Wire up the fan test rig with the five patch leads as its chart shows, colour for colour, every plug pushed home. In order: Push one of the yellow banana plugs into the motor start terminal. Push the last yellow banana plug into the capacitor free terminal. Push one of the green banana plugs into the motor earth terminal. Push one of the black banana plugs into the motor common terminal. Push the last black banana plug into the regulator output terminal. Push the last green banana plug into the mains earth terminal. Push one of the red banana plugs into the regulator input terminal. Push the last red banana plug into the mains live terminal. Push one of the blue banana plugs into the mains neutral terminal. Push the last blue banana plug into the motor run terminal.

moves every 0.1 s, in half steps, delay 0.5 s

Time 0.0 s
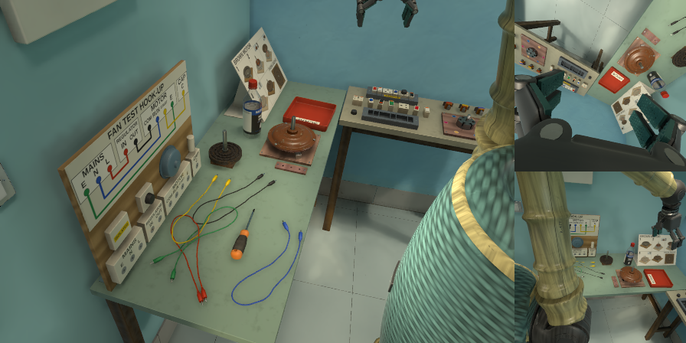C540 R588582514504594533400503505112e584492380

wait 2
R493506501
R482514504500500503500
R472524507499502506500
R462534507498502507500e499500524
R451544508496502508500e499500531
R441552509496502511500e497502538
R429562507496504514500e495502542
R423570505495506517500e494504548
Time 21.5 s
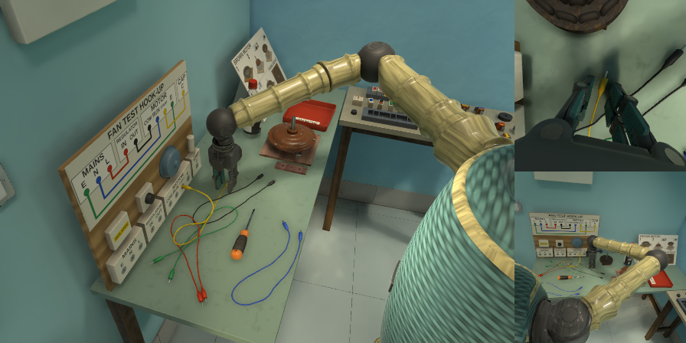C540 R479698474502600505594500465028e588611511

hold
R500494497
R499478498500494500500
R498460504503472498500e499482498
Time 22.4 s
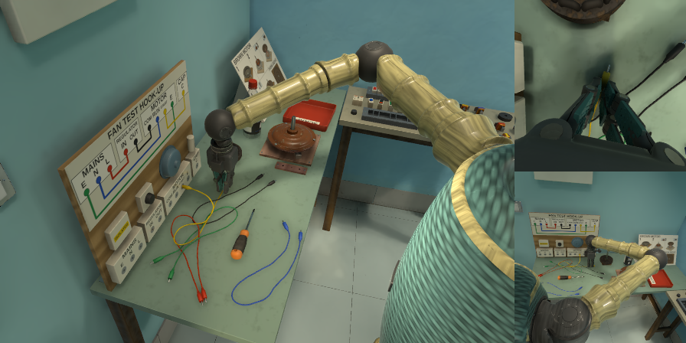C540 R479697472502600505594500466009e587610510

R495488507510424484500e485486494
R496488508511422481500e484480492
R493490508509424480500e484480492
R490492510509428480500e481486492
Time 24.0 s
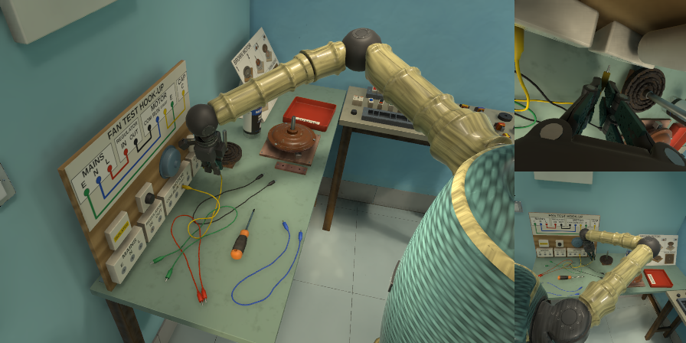C540 R470687480505595531529469591009e574599505

R490500500501498502500
R491498502
R491498502
hold
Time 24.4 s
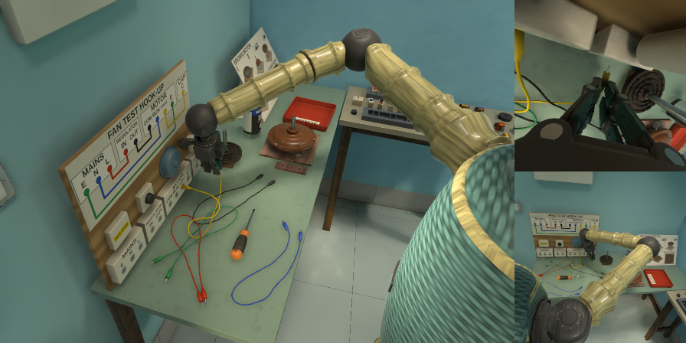C540 R469687480505595531529469591009e574599505

hold
hold
R491500502500500503500
R485500504
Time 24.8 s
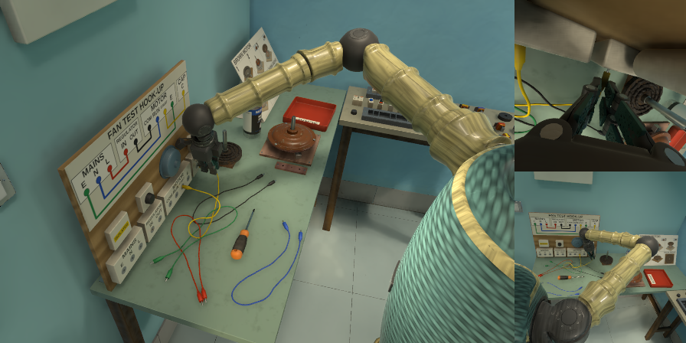C540 R467687481505595531528469591009e572599504

R481500505
R477500506502498503500
R475500507502498506500e493506498
R478500507e497508500
R476500509
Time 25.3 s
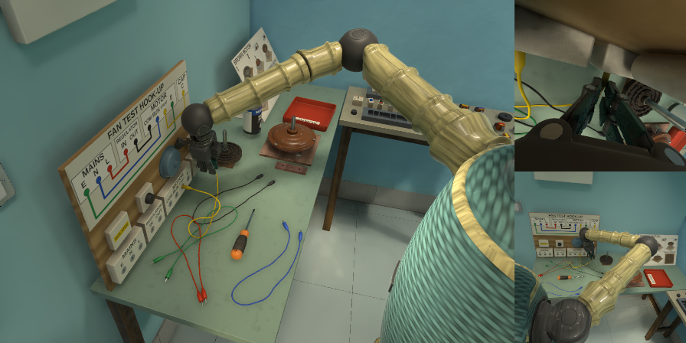C540 R466687481504595531529469591009e572599504

R475500507
hold
hold
hold
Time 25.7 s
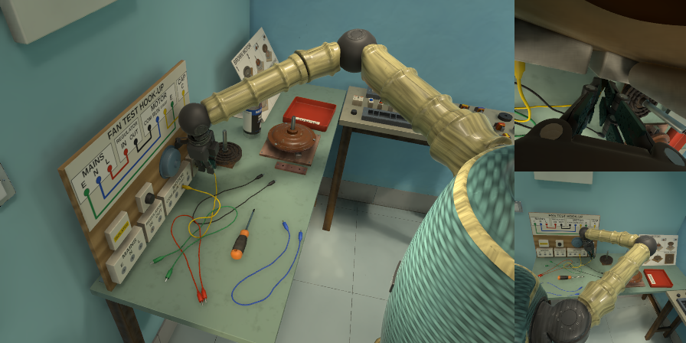C540 R465687481505595531529469591009e570599503

R482500504502498506500
R488500501501498504500
R496500501500500503500
R499500498
R500500497
R498500497500498500500
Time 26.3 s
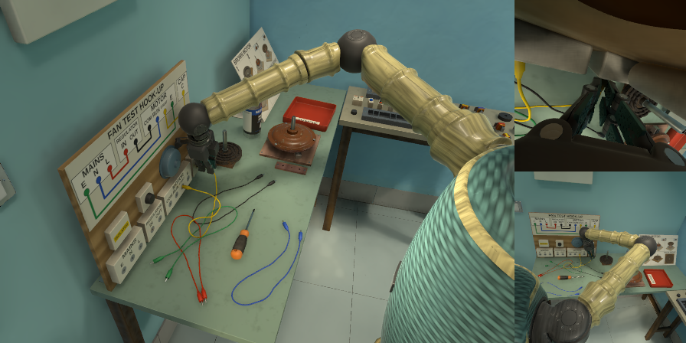C540 R465687481505595531528469591009e570600503

R499500498
hold
R502500499500500500511
hold
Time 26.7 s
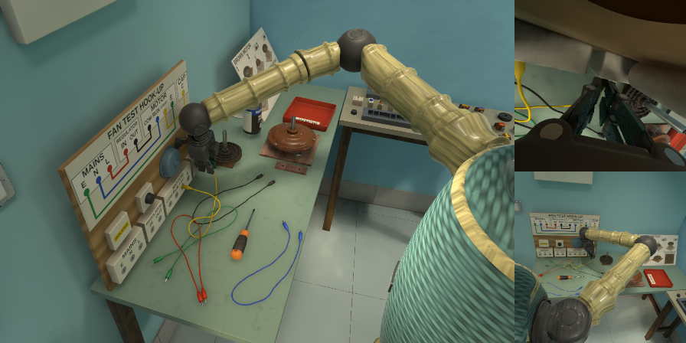C540 R465687481505595531529469591009e570599503

R499500498
hold
R500496497
R504486492
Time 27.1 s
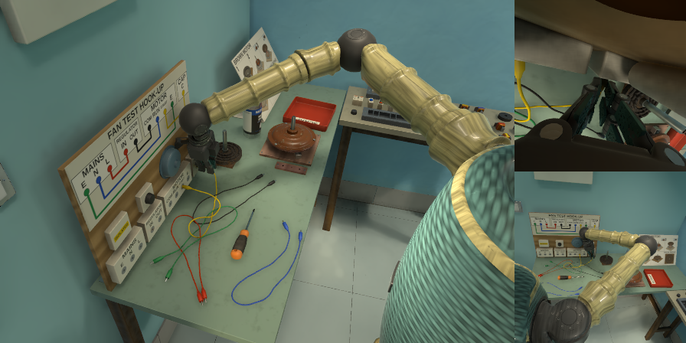C540 R465687481505595531529469591009e571599503

R506472485500498500500e507492502
R506462472498492501500e510488503
R504460456495486504508e512486503
R500470442491478505500e510492503
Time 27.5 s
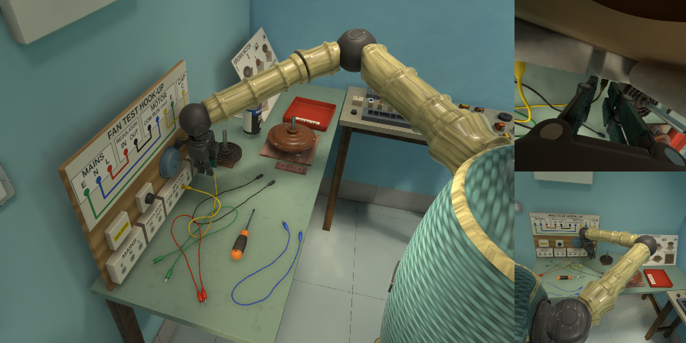C540 R465687481505595531529469591020e570599503

R495486433489472506500e503496500
R490494429491468507500e500500500
R490494429492466509500e501506502
R491494431492466509500e501506502
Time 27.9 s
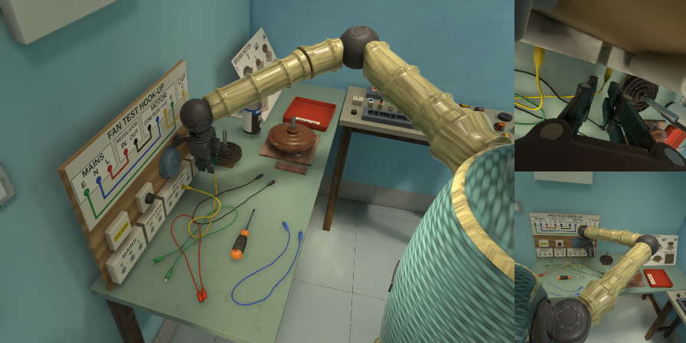C540 R466681477503595530525470592020e572597504

R491494431492466509500e501506502
R490494429493466511500e497506500
R490496429495466509500e493504498
R490496426497466510500e485502494
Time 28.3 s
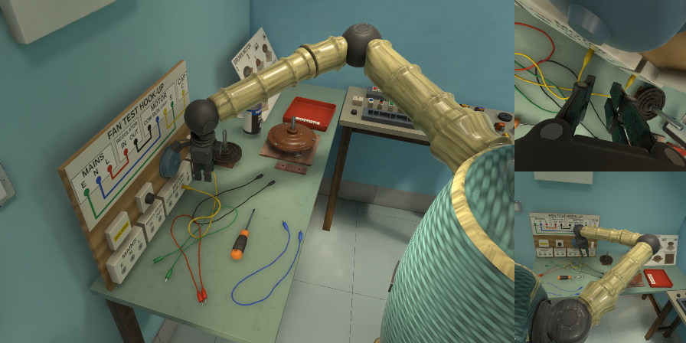C540 R465677462492597523506477597028e573596504

R492498425499466508500e481502492
R490500426502466506500e473502488
R492502425502464506500e472502487
R490502423504464505500e466500483
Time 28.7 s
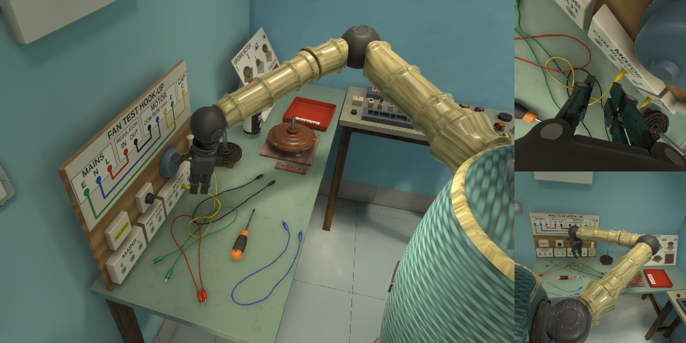C540 R463676447480597515482481597028e573597504

R490502423505466503500e462500481
R490504423505466503500e460498478
R490506423505464503500e457498475
R492506422507464502500e451500470
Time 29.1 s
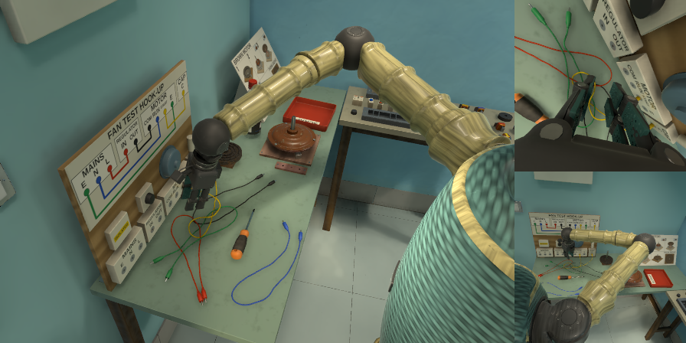C540 R461676431472596509459479589028e568597502

R492506422508466501500e450496468
R490508423508466501500e449494464
R490508423508466501500e447498463
R491508428508468501500e449498461
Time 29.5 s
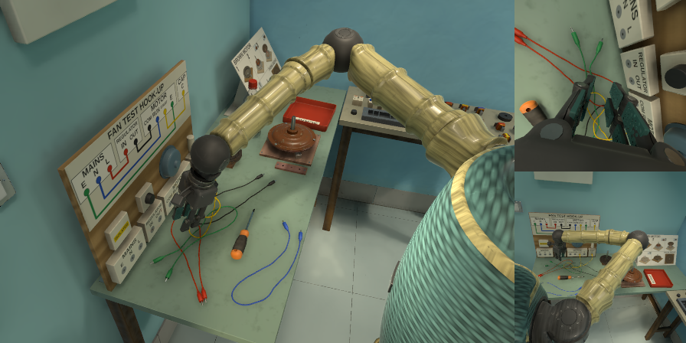C540 R459677414467594505437475574028e560597497

R494508434508472501500e453492460
R495506448506478501500e465496469
R496502465504484502500e479502483
R498500484503492500500e488502491
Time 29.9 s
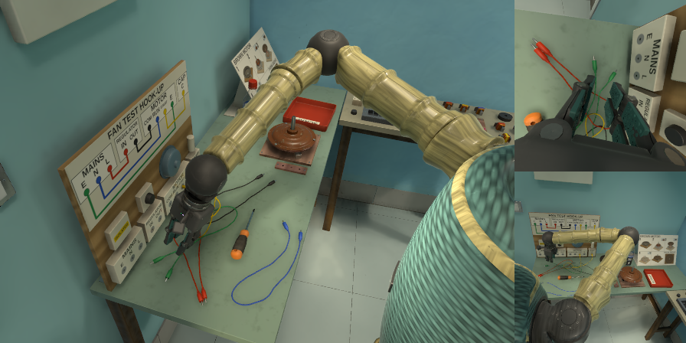C540 R457679397466594502421470553028e549596490

Re495498494
hold
hold
hold
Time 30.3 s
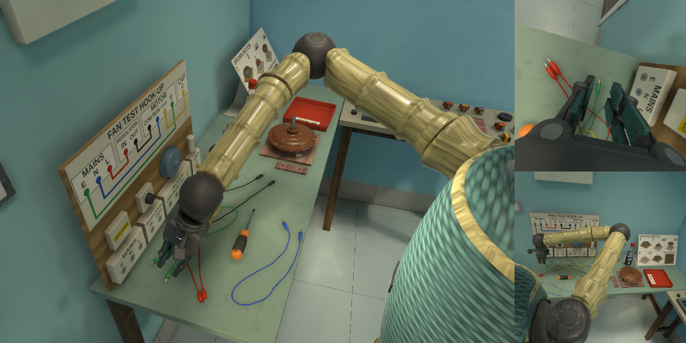C540 R455680385465594501412467535028e539595482

hold
hold
hold
hold
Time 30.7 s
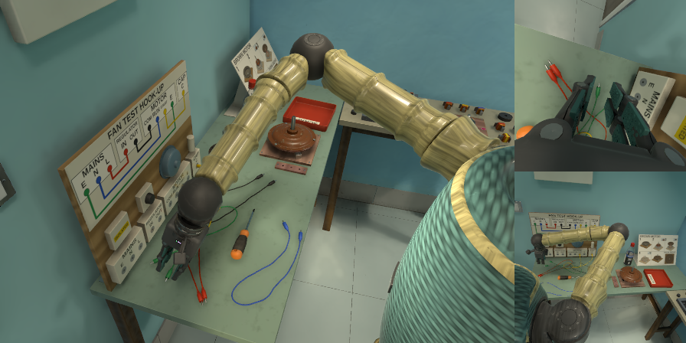C540 R455680383465594501412467533028e537595481

R501500502
hold
R500500500
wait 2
R496510508499496493500
R492520519499492486500
R489530531498488478500
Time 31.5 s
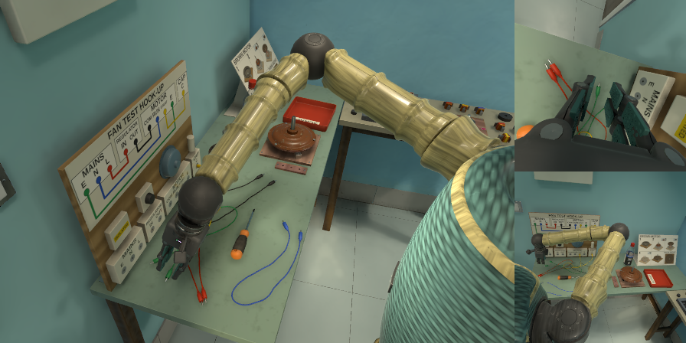C540 R455680384465594501412467533028e538595481

R487536538499484473500e498526504
R484540541496484470500e493534501
R484542541496484470500e490534497
R488540533497486477500e488532494
R493536521499490486500e491526495
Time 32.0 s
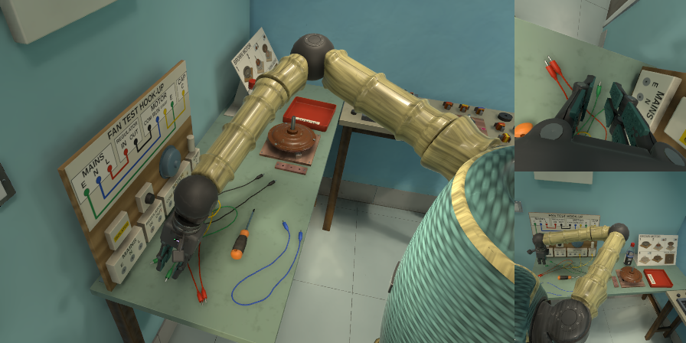C540 R454682385470595500409471530028e538596481

R497526510499496493500e491520495
R500518503
R500512500
R502516499
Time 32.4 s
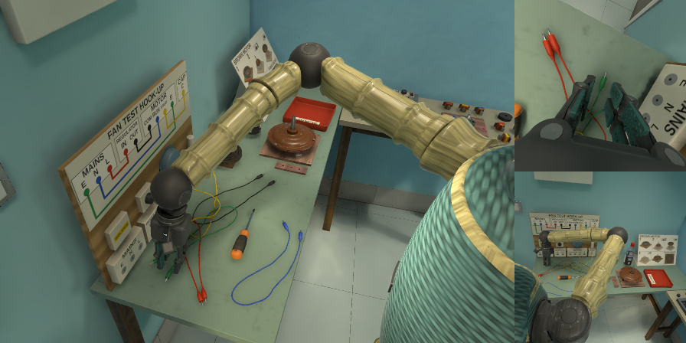C540 R451691394492600495402493519028e536602481

R497512500
R499512498
R500514500500500500490
R500514500500500500490
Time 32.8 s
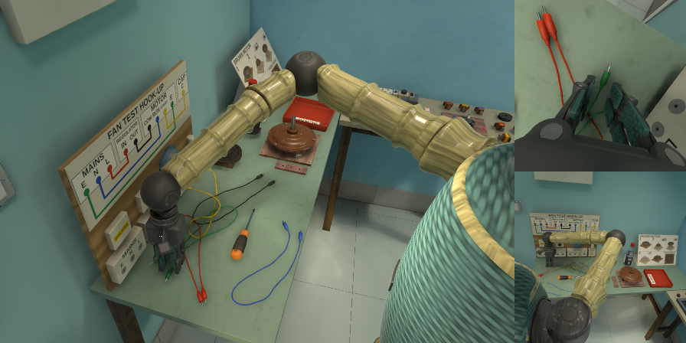C540 R450697397499600494401500515028e535606481

R500514500498500501490
R499512498498500501482
hold
hold
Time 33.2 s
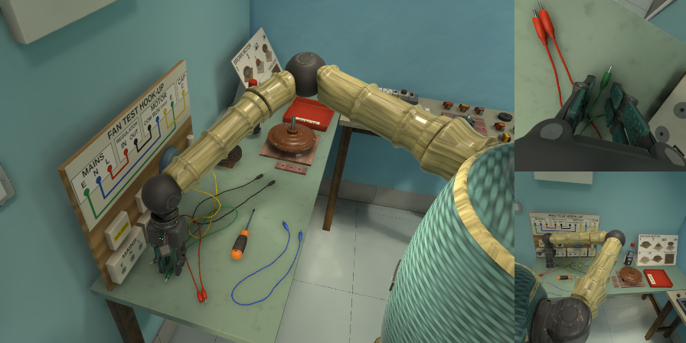C540 R450698397499600494401500515029e534607480

hold
hold
R498496501
R500480503498502501500e507494505
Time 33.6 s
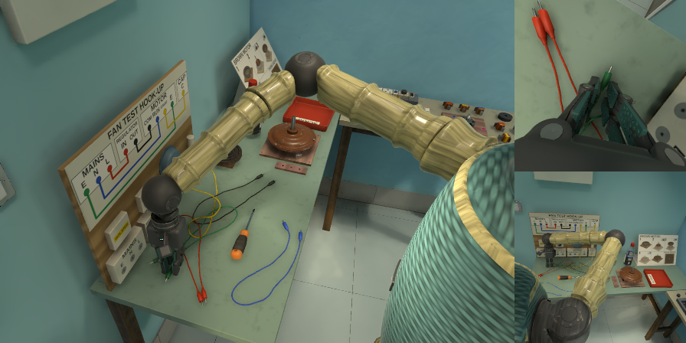C540 R451698397499600495401500515010e534607480

R505456509500510503500e518478514
R513442523502520506500e529464520
R522440544503534510500e546458532
R530446560504548515500e562460543
R536446571504558518500e578458550
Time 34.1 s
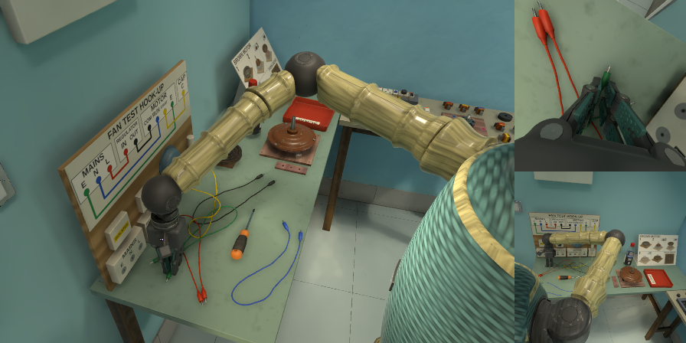C540 R450698397499600494401500515009e534606480

R540448576501562517500e582464550
R539454581498566517500e587474549
R537462585494568515500e587484546
R535478592489570509500e589496545
